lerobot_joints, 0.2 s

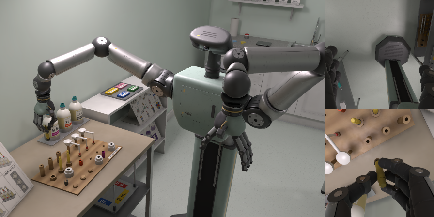R joints -25 119 1 78 -66 31 103, 452 -656 202, 4 -1 -100, 98 -18 5, 9, tips 0 -12 144, 23 7 145, 0 14 147, -23 7 145. L joints 163 34 -133 113 -78 54 -119, 425 233 420, 0 0 -100, 0 -100 0, 126, tips 0 76 145, 23 -74 147, 0 -74 147, -23 -74 147. Torso joints 715. Base. Camera 1174 481 940, -75 -49 -44, -56 82 5
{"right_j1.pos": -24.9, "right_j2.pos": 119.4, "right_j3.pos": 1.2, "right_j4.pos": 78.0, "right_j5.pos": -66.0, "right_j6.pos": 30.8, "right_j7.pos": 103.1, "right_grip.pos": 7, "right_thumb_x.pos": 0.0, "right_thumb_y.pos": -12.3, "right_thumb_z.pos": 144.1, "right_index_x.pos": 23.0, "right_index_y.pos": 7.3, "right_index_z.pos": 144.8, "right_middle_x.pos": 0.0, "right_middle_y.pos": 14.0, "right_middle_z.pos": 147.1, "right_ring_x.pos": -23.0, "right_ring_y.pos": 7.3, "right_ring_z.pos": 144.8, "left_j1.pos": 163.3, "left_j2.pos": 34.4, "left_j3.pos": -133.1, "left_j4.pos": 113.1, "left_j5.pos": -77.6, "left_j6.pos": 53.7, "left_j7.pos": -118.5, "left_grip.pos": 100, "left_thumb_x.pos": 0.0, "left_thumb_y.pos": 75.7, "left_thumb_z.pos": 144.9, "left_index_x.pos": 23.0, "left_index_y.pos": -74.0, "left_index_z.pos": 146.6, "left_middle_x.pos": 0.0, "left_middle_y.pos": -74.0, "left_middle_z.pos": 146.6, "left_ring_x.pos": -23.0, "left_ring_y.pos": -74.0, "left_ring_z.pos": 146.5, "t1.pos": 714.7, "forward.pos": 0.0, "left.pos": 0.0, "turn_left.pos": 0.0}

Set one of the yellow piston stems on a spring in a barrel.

{"right_j1.pos": -20.3, "right_j2.pos": 119.2, "right_j3.pos": -4.4, "right_j4.pos": 73.4, "right_j5.pos": -68.6, "right_j6.pos": 33.1, "right_j7.pos": 96.0, "right_grip.pos": 0, "right_thumb_x.pos": 0.0, "right_thumb_y.pos": -6.9, "right_thumb_z.pos": 142.1, "right_index_x.pos": 23.0, "right_index_y.pos": 7.7, "right_index_z.pos": 144.7, "right_middle_x.pos": 0.0, "right_middle_y.pos": 5.1, "right_middle_z.pos": 144.1, "right_ring_x.pos": -23.0, "right_ring_y.pos": 7.7, "right_ring_z.pos": 144.7, "left_j1.pos": 163.3, "left_j2.pos": 34.4, "left_j3.pos": -133.2, "left_j4.pos": 113.0, "left_j5.pos": -77.6, "left_j6.pos": 53.6, "left_j7.pos": -118.6, "left_grip.pos": 100, "left_thumb_x.pos": 0.0, "left_thumb_y.pos": 75.7, "left_thumb_z.pos": 144.9, "left_index_x.pos": 23.0, "left_index_y.pos": -74.0, "left_index_z.pos": 146.6, "left_middle_x.pos": 0.0, "left_middle_y.pos": -74.0, "left_middle_z.pos": 146.6, "left_ring_x.pos": -23.0, "left_ring_y.pos": -74.0, "left_ring_z.pos": 146.6, "t1.pos": 714.7, "forward.pos": 0.0, "left.pos": 0.1, "turn_left.pos": 0.0}
